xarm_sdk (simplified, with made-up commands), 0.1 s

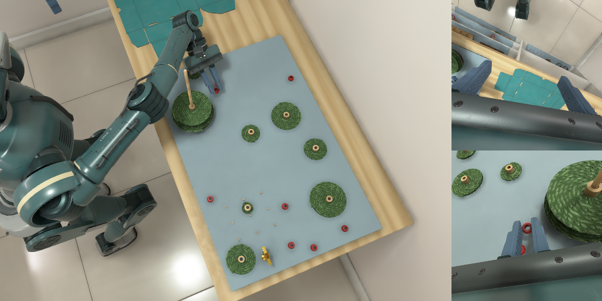R 565 -117 51, -5 -77 -64, -100 7 -1, 16. L 288 209 345, 0 0 -100, 0 100 0, 110. Base. Camera 259 -613 1116, 19 27 -94, 82 -58 0
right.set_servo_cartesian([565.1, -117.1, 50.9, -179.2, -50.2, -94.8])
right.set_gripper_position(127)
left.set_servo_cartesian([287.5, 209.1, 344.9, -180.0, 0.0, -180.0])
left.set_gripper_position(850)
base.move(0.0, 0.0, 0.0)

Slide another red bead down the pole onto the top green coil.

right.set_servo_cartesian([565.7, -97.7, 78.9, -179.5, -50.1, -85.4])
right.set_gripper_position(2)
left.set_servo_cartesian([287.4, 209.1, 344.9, -180.0, 0.0, -180.0])
base.move(-0.2, 0.1, 0.0)
